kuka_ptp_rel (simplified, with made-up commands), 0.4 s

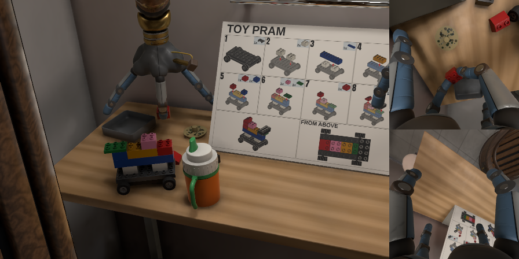R joints 70 38 -90 97 38 -95 -66, 603 -335 220, 0 0 -100, 0 100 0, 195, tips 0 -110 179, 109 0 179, 0 109 179, -109 0 179. L joints -38 43 100 69 -49 -67 0, 628 337 57, -3 4 -100, -73 -69 0, 25, tips 0 21 178, 133 0 168, -1 -23 178, -137 0 165. Torso joints 627. Base. Camera -314 -594 716, 66 58 -48, 62 -78 -10

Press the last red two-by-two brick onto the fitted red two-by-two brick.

R: PTP_REL {A1 -0.15, A2 0.00, A3 0.04, A4 -0.14, A5 -0.02, A6 0.05, A7 0.03}
L: PTP_REL {A1 -13.88, A2 0.78, A3 9.26, A4 19.12, A5 4.43, A6 -7.08, A7 -5.30}
L: GRIP(10.0)
L: SET_thumb({thumb_x 0.0, thumb_y 2.3, thumb_z 2.6})
L: SET_index({index_x -2.2, index_y 0.0, index_z 2.3})
L: SET_middle({middle_x 0.7, middle_y -3.8, middle_z 3.8})
L: SET_ring({ring_x 10.6, ring_y 0.0, ring_z 7.2})
